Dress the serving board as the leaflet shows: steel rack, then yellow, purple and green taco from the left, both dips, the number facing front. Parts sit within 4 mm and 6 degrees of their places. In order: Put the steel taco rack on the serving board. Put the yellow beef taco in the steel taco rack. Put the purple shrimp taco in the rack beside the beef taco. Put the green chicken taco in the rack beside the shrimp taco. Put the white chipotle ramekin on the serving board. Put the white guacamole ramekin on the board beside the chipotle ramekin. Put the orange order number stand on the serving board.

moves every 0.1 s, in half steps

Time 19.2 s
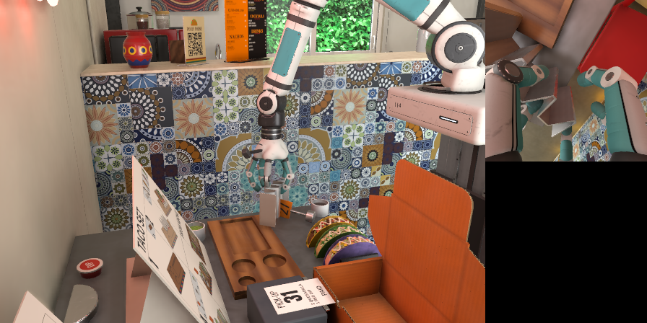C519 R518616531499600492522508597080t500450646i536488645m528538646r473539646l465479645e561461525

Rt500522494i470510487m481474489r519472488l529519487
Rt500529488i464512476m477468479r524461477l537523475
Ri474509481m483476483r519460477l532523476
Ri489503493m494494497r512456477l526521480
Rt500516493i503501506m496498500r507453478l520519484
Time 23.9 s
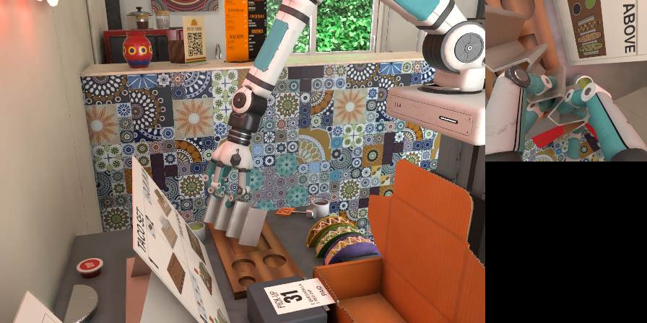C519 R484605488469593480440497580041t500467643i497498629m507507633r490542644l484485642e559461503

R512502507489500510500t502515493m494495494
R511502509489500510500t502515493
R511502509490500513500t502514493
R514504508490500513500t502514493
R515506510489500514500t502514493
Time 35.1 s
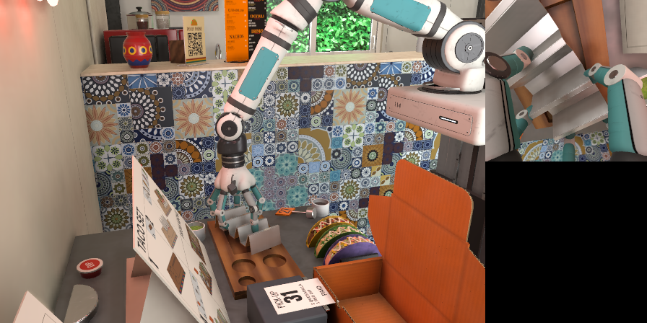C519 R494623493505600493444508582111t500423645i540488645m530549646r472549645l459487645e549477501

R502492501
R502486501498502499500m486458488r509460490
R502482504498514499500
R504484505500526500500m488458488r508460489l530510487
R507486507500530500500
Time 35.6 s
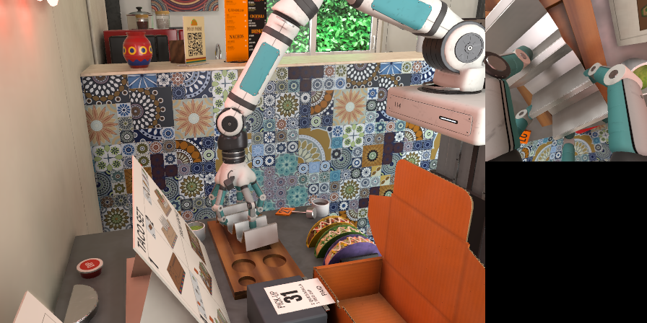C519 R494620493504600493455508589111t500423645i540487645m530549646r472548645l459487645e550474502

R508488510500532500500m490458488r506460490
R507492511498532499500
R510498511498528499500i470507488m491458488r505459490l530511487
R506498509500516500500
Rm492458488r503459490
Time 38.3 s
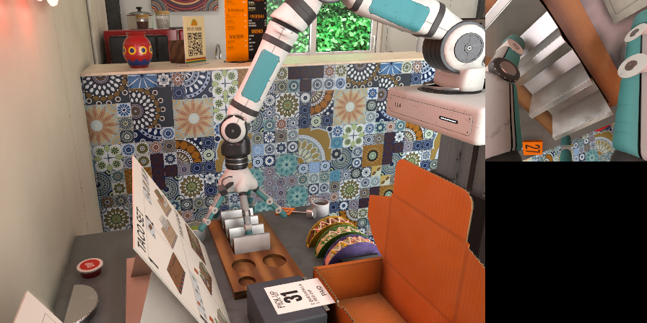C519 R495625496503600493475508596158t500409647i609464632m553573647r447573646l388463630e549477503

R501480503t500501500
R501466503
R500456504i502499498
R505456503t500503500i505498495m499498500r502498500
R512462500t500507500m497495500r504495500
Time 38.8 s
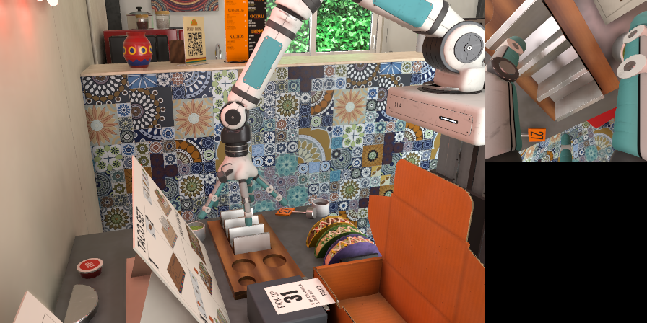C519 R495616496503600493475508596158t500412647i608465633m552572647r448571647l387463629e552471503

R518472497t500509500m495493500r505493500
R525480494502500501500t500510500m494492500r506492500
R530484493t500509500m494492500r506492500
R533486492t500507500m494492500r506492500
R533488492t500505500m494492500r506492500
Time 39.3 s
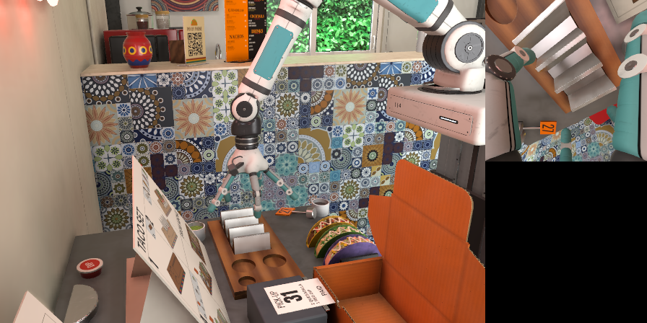C519 R502611495502600493475507597129t500427647i609464633m543559647r457558647l387463629e557464502

R530488493t500505500m494492500r507491500
R533490492503500499500t500506500m494492500r507491500
R531490491t500507500m494492500r507491500
R532490490t500508500m494492500r507491500
R533490492t500508500m494491500r507491500
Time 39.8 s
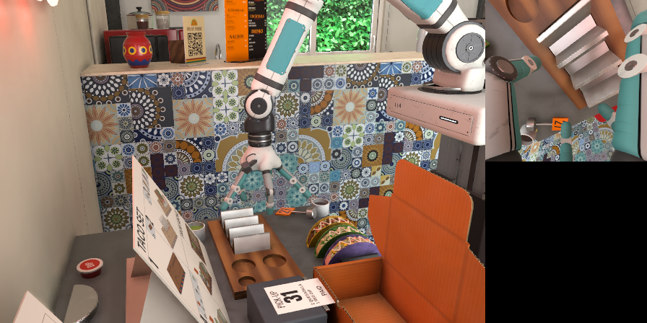C519 R511609492502600495475506597101t500437647i609464633m534546647r468545647l387463629e561459500

R535492493500500500500t500508500m493491500r507491500
R533492492t500508500m493491500r507491500
R531492491502500501500t500508500m493491500r507490500
R531494491t500509500m493490500r507490500
R534494491t500510500m493490500r506490500
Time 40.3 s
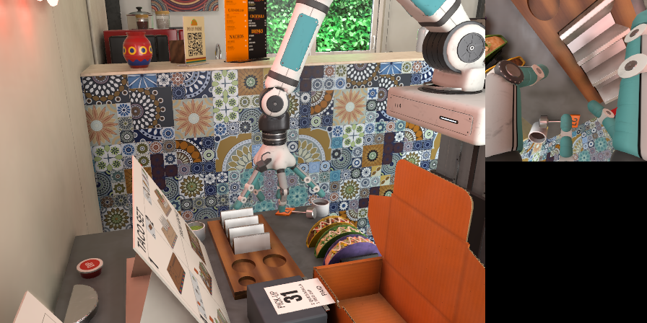C519 R519607490501600496475504597068t500451647i609464633m523532647r478531647l387463629e565455499

R536494492t500510500m493490500r503495500
R533492492502500501500t500511499m496495499r503495499
R533492492t500511500m497496499
R533494492t500511500
R531494491t500504498i503499497m496495498r503496498l501501501
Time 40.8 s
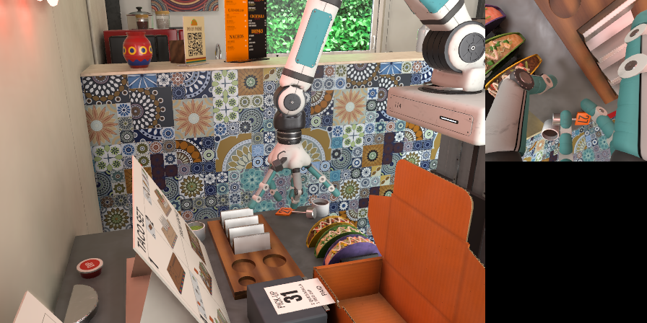C519 R528606487501600497475504597046t500468647i609464633m517524647r482525646l387463629e569451497

R533494492t500499500i504499496m500499500r500501501l500501500
R533494492502500501500t500501500r500501501l499500500
R533494492t500512496i502499498m495493497r505494497l502500502
R534494491t500523489i499500500m489485491r511485491l506501505
R533494492t500498501i504499496m501502501r499501501l500499500
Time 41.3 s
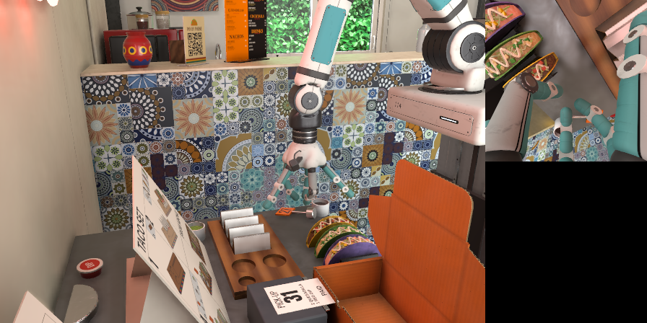C519 R536605484500600498475502597019t500483640i607465635m510514641r489515641l391464632e573448494

R533494492t500490505i503499498l498499498
R533494492503500499500i503499497m507510505
R533492492i504499496l499500499
R533492492i504499496
R533494492i503499497
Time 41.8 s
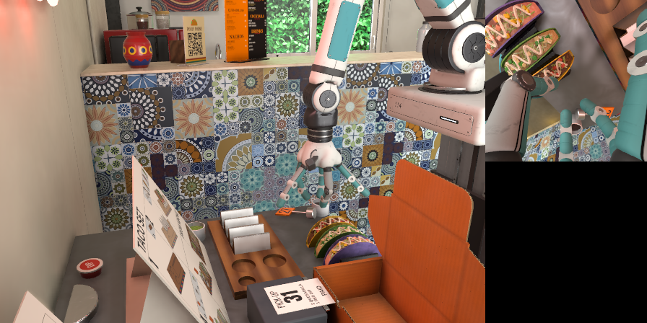C519 R545603482500600499475501597043t500470646i612464630m517524647r483524647l389464631e577445492

R533494492l498500498
R530494493
R530496493502500501500
R528496494l497499497
R526496495
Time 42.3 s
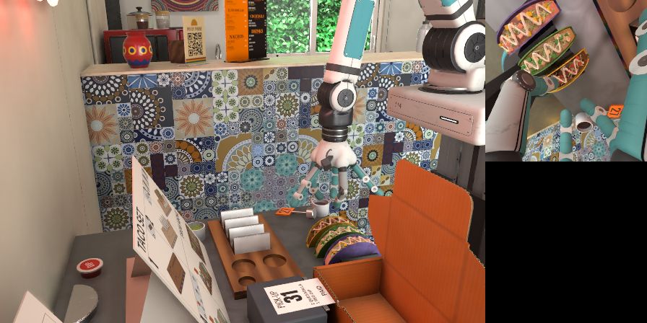C519 R553602479500600500475500597043t500470646i613463629m517524647r483524647l389464631e581443490

R521498497
R515502498
R509508501
R503512502
hold
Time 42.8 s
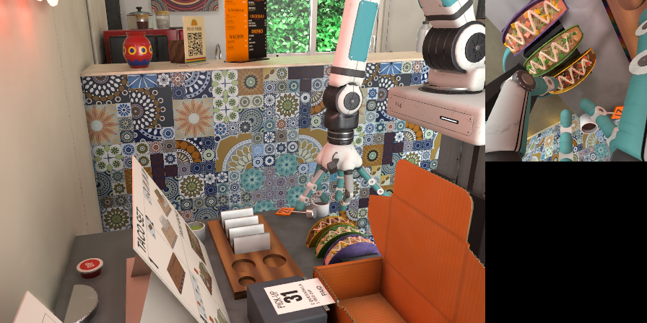C519 R555604479500600500475500597043t500470646i613463629m517524647r483524647l388464630e581443489

hold
hold
R498516499
R496532495500502500500
R498532496
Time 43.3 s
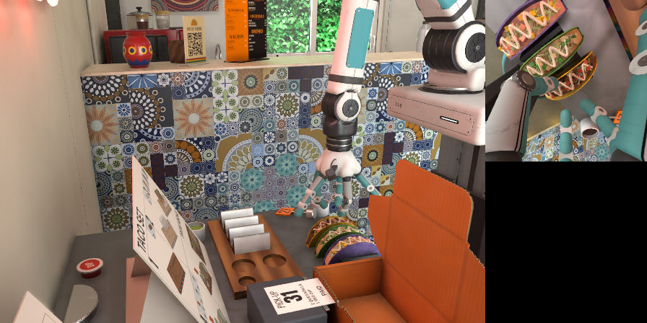C519 R554609478500600500476500597043t500470646i613463629m517524647r483524647l388464630e577446487

R498522499
R501518503
R502516504
R502514504
R501512503
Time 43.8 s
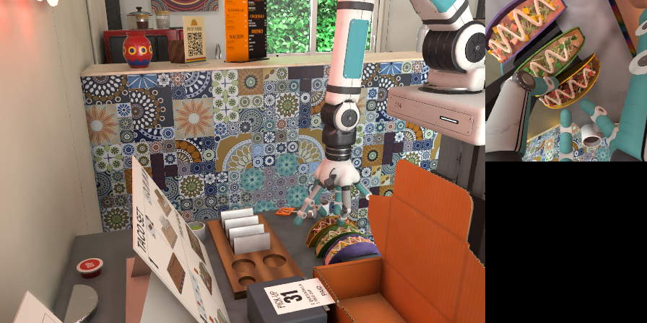C519 R554614478500600500476500597043t500470646i613463629m517524647r483524647l388464630e572451485

R501512503
R502510501
hold
R501500503
hold
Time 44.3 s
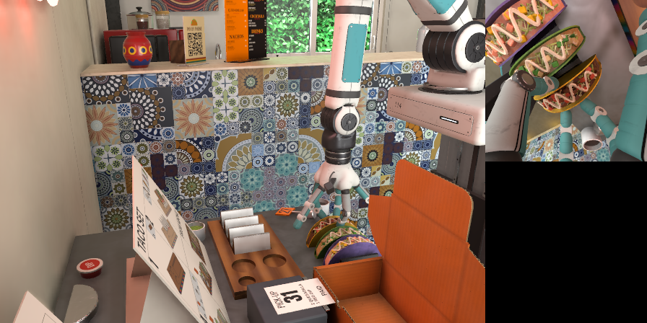C519 R554615478500600500476500597043t500470646i613463629m517524647r483524647l388464630e570452484

Rt500503500m498497500r502497500l499499499
Rt500506500m496494500r504494500
Rt500509500m494492500r506492500
Rt500502499m499499499r501498499
Rt500505497i497501503m498497497r502497497l501501501
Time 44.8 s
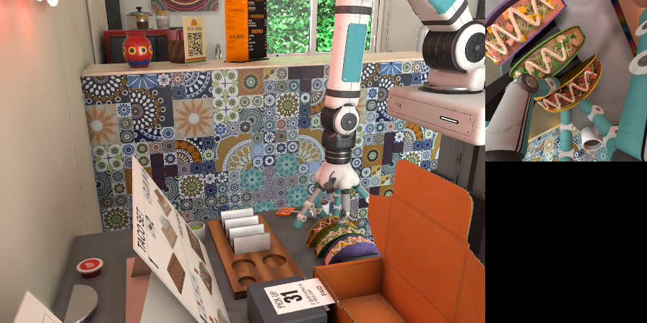C519 R554615478500600500476500597038t500472647i612463629m515522648r485521648l388463630e571452484

Rt500506496i494502505m498496496r502496496l506502505
Ri494502505l507502506
Rt500508497i494502505m497494498r503494498l506502505
Ri494502505l506502505
Ri494502504m498494498l506502505
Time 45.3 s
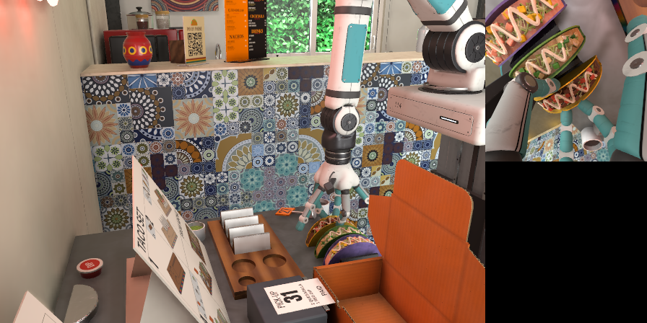C519 R554616478500600500476500597036t500473647i604466637m515521646r485521647l396466637e570453484

Ri494502504m498494498r502494498l506502504
R502490501i494502504l503501502
R502478501i493502504l502501501
R502466501i493502504l503501502
R501456503i493502504l504501502
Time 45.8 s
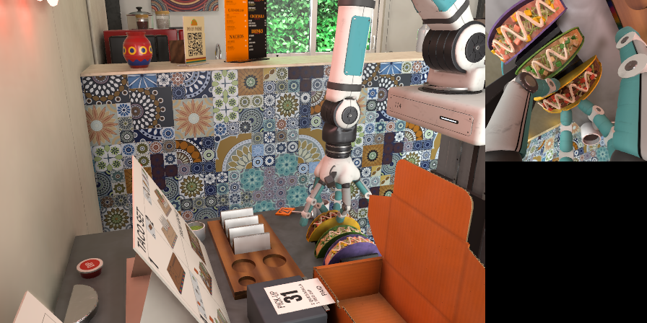C519 R554610478500600500476500597036t500473647i594469643m515521646r485521647l403468641e574449485

R487444502
R467432500i496501502l503501501
R439440500i498501501l503501502
R417460498m499494498l504502502
R403480496
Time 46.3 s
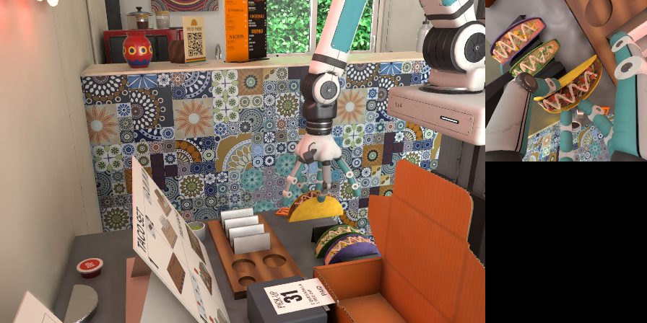C519 R539597477500600500476500597036t500473647i589471645m515521647r485521647l408470644e582442491

R401494497
R401500497r501494498l502501501
R401502497
R402502495
R403504496501498503500
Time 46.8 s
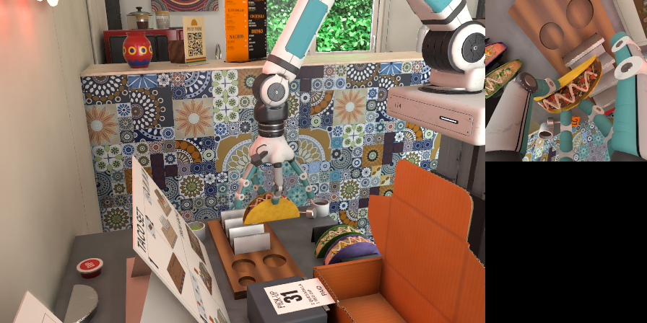C519 R512598475501600500476500597036t500473647i589471645m515521646r485521647l411471645e570451491

R418508499
R443518500
R469518500
R488508500
hold
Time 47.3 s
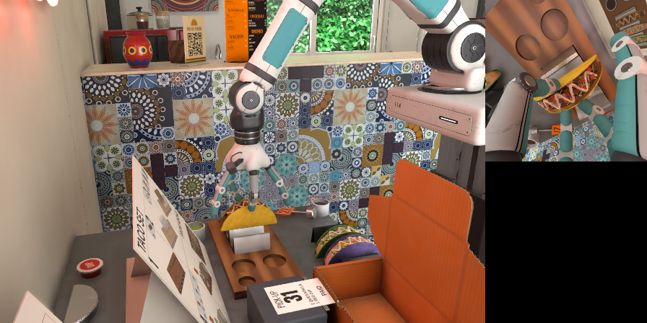C519 R501601475500600500475500597036t500473647i589471645m515521646r485521647l411471645e563459490

hold
hold
R502524501496502500500
R502548501494502499500
R501548503
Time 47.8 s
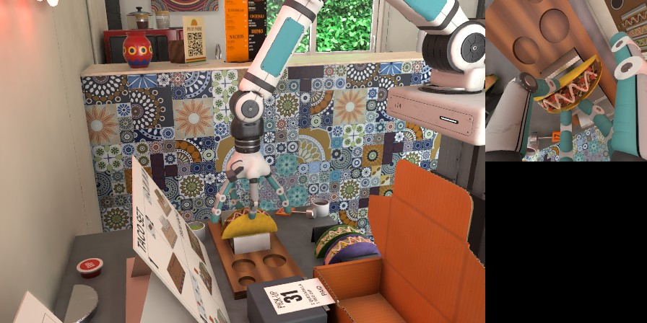C519 R501608474500600498476502597036t500473647i589471645m515521646r485521647l411471645e560462490

R501532503
R503522502
R502516501
hold
hold
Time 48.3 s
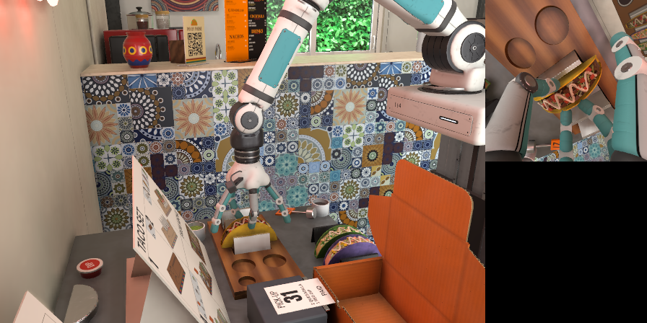C519 R501613474500600498476502597036t500473647i589471645m515521646r485521647l411471645e557466489

R503498502
Rr500494498
Rt500506498m499496499r500495499
Rt500502499m500499499r500498499
Rt500499500m500501500r500501500
Rm501501500
Rr499501500
Rt500499500m501501500
Rt500498500m502502500r498502500
Rt500498499
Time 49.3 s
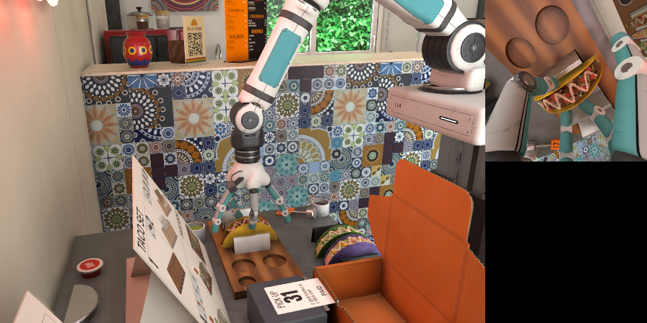C519 R501613474500600498476502597042t500469647i589471645m517523647r484523647l411471645e557466489

Ri502500499l498499499
Rt500501500i512496493m501501500r499501500l488496493
R501496503t500501500i513496492r499501500l484495490
R501476503i513496492l485495490
R506454501t500501500i511496492l489496492
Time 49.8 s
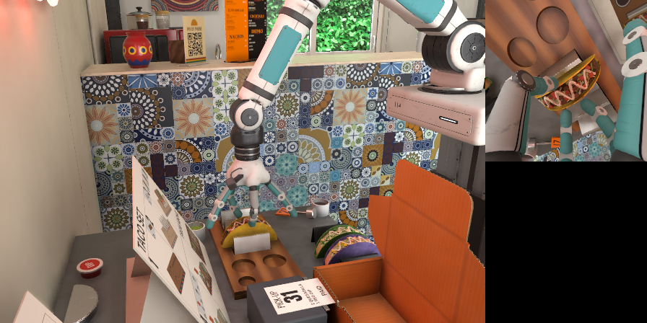C519 R501610474500600498476502597044t500470647i604467637m518524647r482525647l395466635e558465490

R535450489500500496500i509497493l492497494
R568458474501500491500i507498494r500499500l495498495
R589474463502502489500
R595486460500500488500i503499498l498499498
R597494461500500488500
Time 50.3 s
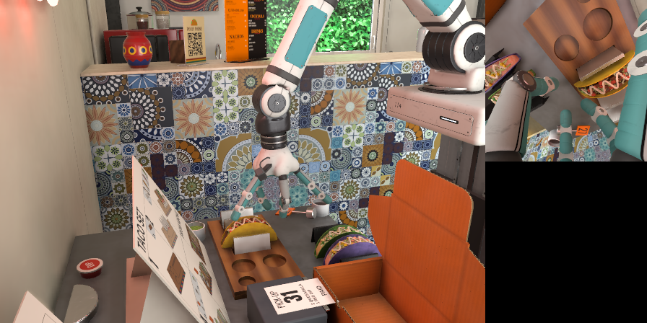C519 R521602466508600499476503597044t500470647i613464629m518524647r482524647l390464632e567455486

R597496461500500488500
R599498462500500488500
R599498462500500488500l499500499
R597498461500500488500
R592502463500500488500
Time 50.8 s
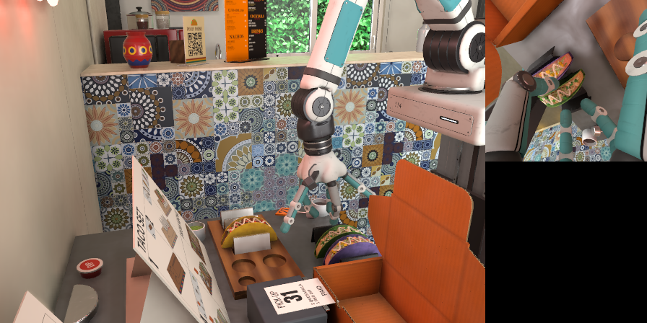C519 R547602455518598500477504597044t500470647i613464629m518524647r482524647l388464630e576450479

R575508471499500490500
R554514482
R529512495
R509504501
hold
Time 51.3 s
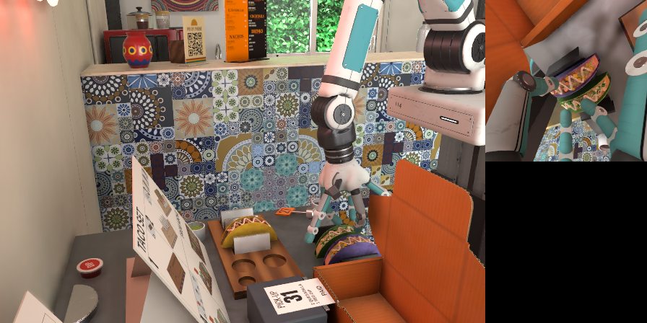C519 R557605452521598500477505597044t500470647i613464629m518524647r482524647l389464631e578450474

hold
R502508501
R502518501501500498500
R501528503
R499532502
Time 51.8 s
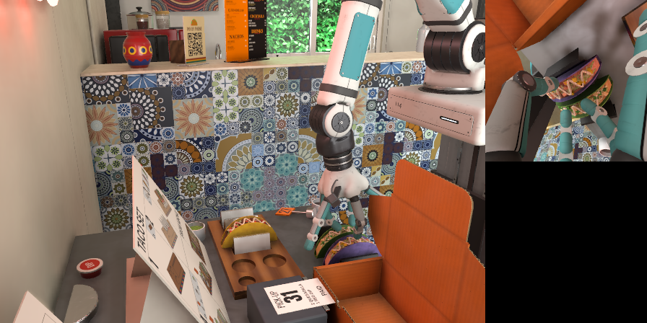C519 R557609452522598500477505597044t500470647i613464629m518524647r482524647l389464631e576453473

R501528503
R501520503
R502516504
R501512503
R502510501
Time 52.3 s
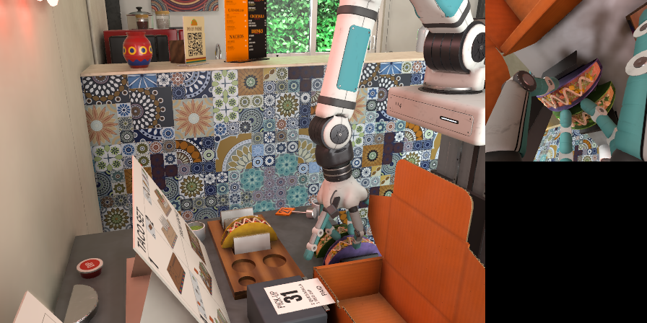C519 R557615452522598500477505597043t500470647i613464629m518524647r482524647l389464631e572457471

R502510501r500501500
hold
R501500503
hold
Rt500504500m498497500r502497500
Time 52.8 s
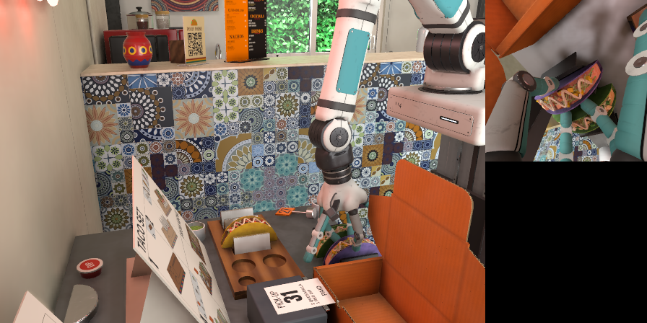C519 R557616452522598500477505597044t500471647i613464629m518524647r482524647l389464631e571458470

Rt500507500m496495500r504494500
Rt500510500m494492500r506491500
Rt500502499m499499499r501498499
Rt500505496i498501502m498497497r503496496l500500499
Rt500507495i494502505m497496496r503494495l504501503
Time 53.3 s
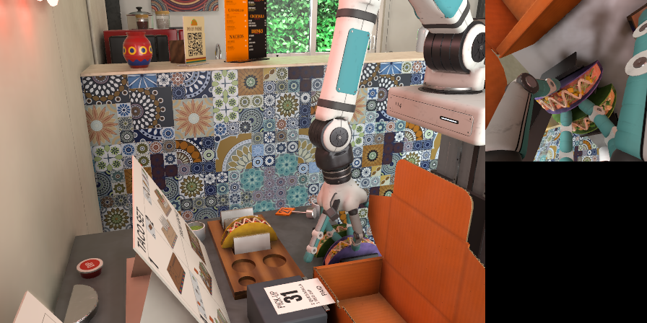C519 R557616452522598500477505597038t500474647i612464630m515522646r484522647l390464632e571458470

Rm498496498r503495497l506502505
Rt500507497i494502505m498495498r503494498l506502504
Ri494502505l503501503
Ri494502505l501501501
Ri494502504
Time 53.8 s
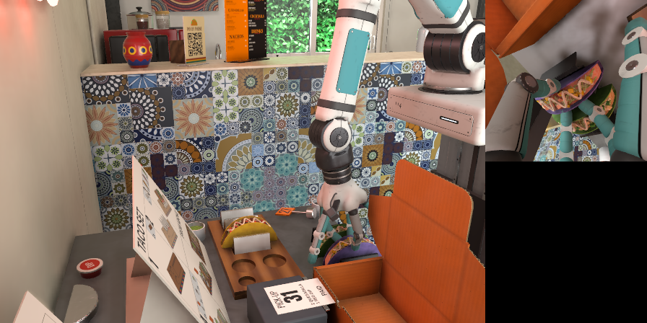C519 R557616452522598500477505597037t500474646i602467638m515521646r485522647l399467639e571458470

R501490503i493502504l501500500
R496478502
R493466503i493502504l501500501
R492456502500498500500i493502504l505502503
R482442506
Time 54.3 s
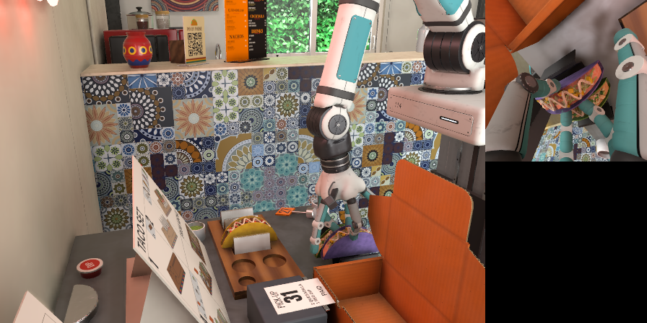C519 R555608452522598500476505597037t500474646i592470644m515521646r485522647l403469642e575454473

R467428512498500499500l502501501
R447426524l502501501
R430440537498500499500
R420458545498500499500i499500500r502493497l503501501
R416472549
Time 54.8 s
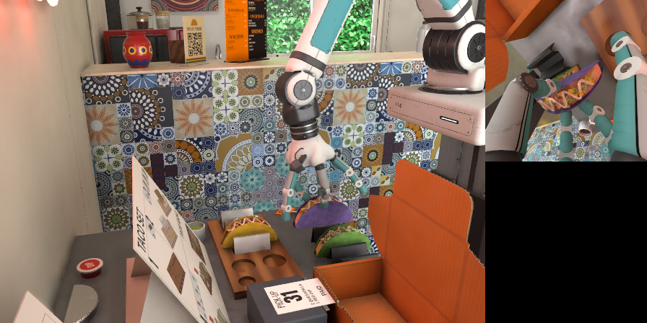C519 R538593460522597498476507597037t500474646i590471645m515521646r484522647l407470644e577447483

R416482551i499500500l503501501
R416490551500502500500l503501501
R415494553498502499500
R414498555
R414502555499500502500
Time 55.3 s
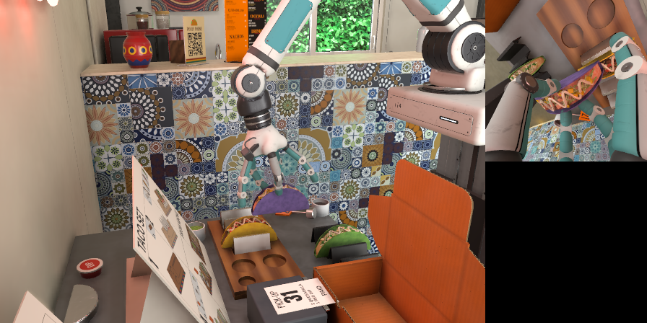C519 R514591474523597497477508597036t500474646i589471645m515521646r484521647l411471645e567454491

R415506553499500502500
R418512553
R421522552
R440534540499500502500
R471548524
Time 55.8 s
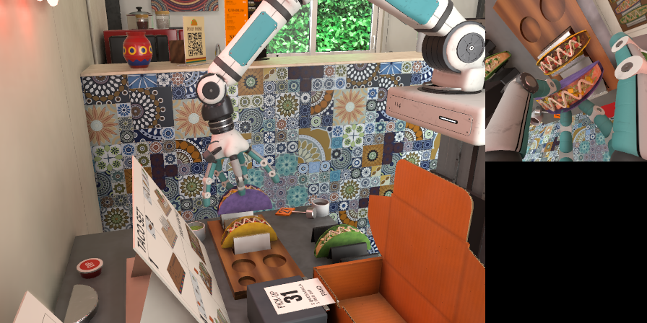C519 R494598486523597496477510597036t500474646i589471645m515521646r484521647l411471645e555467497

R495542508m499495499
R503520502500500500500
hold
hold
R502496501499500502500
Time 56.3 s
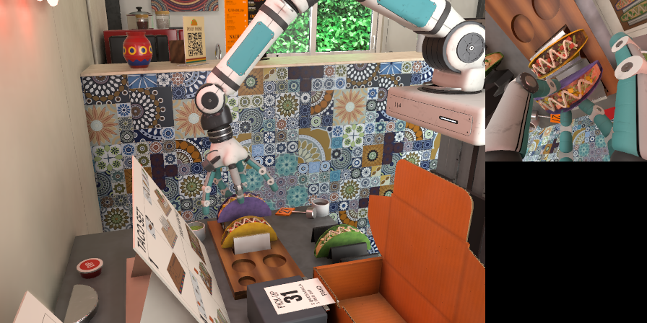C519 R494602486523597496477510597036t500474646i589471645m516521646r484521647l411471645e553471497

hold
hold
R502508501
R501518503498500499500
R501526503496500500500
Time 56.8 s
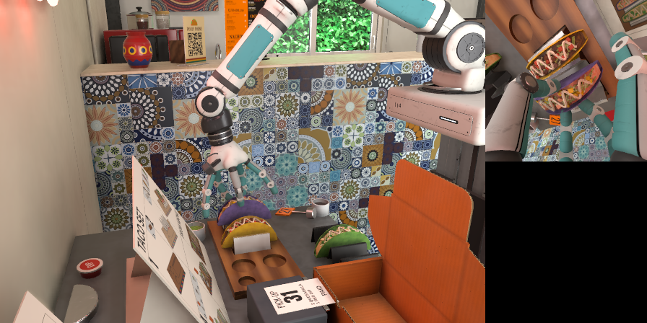C519 R494605486523597495477511597036t500474646i589471645m516521646r484521646l411471645e552472498

R498528503496500500500
R499526502
R502520501
R502514501
R502512501
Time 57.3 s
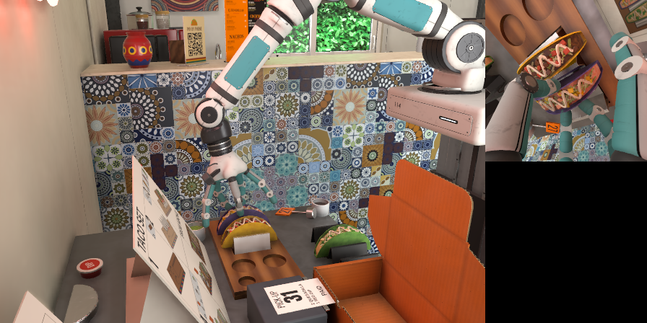C519 R494611486524597493477512597036t500474646i589471645m516521646r484521646l411471645e550477498

R501510503
R502508501
R502504501
hold
hold
Rt500505498m499496498r501495498
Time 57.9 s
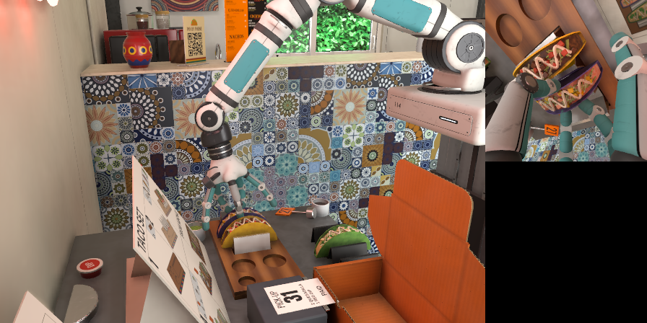C519 R494613486524597493477512597036t500474646i589471645m516521646r484521646l411471645e549478498

Rt500502499m500499499r500498499
Rt500499500m500501500r500501500
Rm501501500r500501500
Rr499501500
Rt500499500m501501500
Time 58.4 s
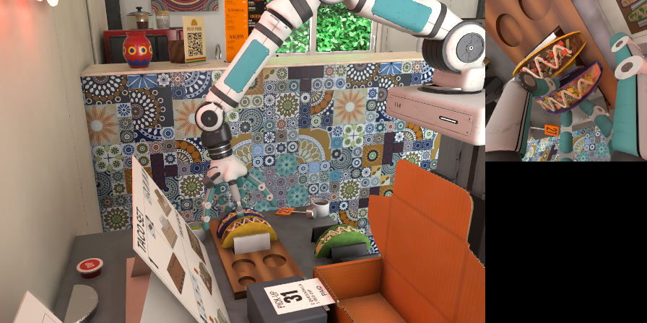C519 R494613486524597493477512597040t500472647i589471645m516522646r484523647l411471645e549478498

Rt500498500i502500499m502502500r498501500l498499499
hold
R501494503t500499499
R496476502
R498456503t500499500r500501500
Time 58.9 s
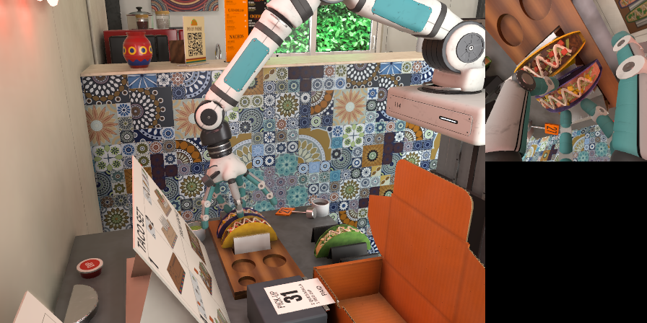C519 R493611486524597493477512597044t500470646i591471644m518524646r482524647l409471644e549477498

R529452492500500504500i509497495m500501500l491497495
R564458481502500508500i513495492l488496493
R588470472504500509500i513495492l487496492
R596484468504500509500i511496492l489496492
R598492467504500509500i509497493l491497493
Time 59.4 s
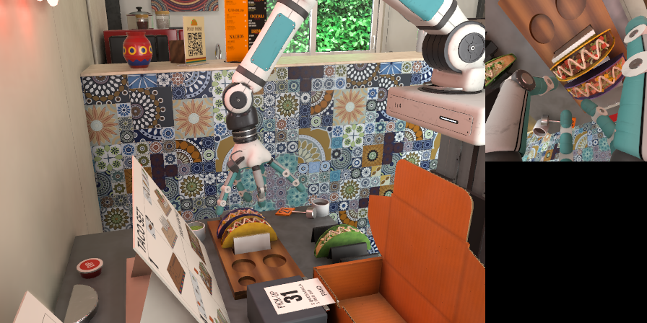C519 R509602481517598495477509597046t500469646i605466635m518525646r482525647l395466635e561460495

R599494470502500508500i507498494l493498494
R599496470501500510500
R599498470503500511500l497499498
R600498468504500509500
R599498470502498508500i501500499
